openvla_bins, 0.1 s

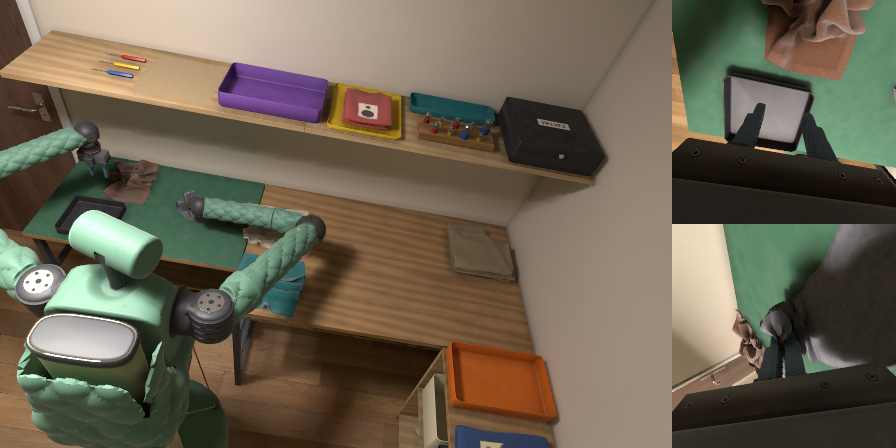R -684 -101 2022, -56 -14 82, 22 92 31, 6. L -994 -213 1853, -15 67 73, 98 17 4, 48. Base. Camera 1547, 15 -67 -73

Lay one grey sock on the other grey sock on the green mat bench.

129 130 127 127 129 126 46 128 128 128 128 128 128 112 128 128 128
